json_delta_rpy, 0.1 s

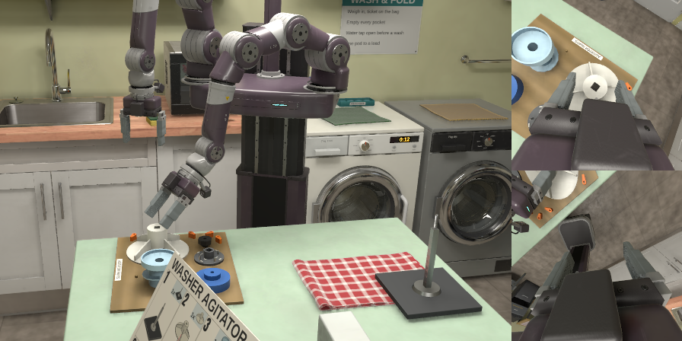R 295 -291 257, 0 0 -100, 0 -100 0, 94. L 474 -182 107, 53 -47 -71, -67 -74 -1, 75. Base. Camera 1832 375 761, -92 -20 -34, -22 97 2

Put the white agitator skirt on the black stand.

{"left": {"position": {"x": 0.8, "y": 0.0, "z": -8.8}}}
